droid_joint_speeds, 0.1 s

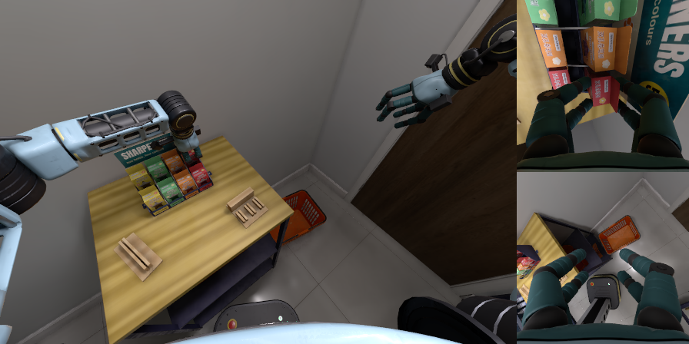R joints 105 78 -87 88 -77 82 -66, 531 -418 290, 39 25 -88, -14 -93 -33, 44, tips 19 -30 131, 19 30 132, -19 30 131, -19 -30 131. L joints 92 32 -97 84 68 -80 -96, 610 184 138, 35 20 -91, 79 46 40, 28, tips 19 22 131, 19 -23 131, -19 -22 132, -19 22 131. Torso joints 728. Base. Camera 131 -9 574, 64 -7 -77, -10 -99 0

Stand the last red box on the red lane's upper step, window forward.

[0.00, 0.00, 0.00, 0.00, 0.00, 0.00, 0.00, 0.60, 0.000, 0.000, 0.000, 0.000, 0.000, 0.000, 0.000, 0.000, 0.000, 0.000, 0.000, 0.000, 0.00, 0.00, 0.00, 0.00, 0.00, 0.00, 0.00, 0.75, 0.000, 0.029, 0.004, 0.000, -0.010, 0.010, 0.000, -0.010, 0.010, 0.000, 0.020, 0.000, 0.000, 0.000, 0.000, 0.00]
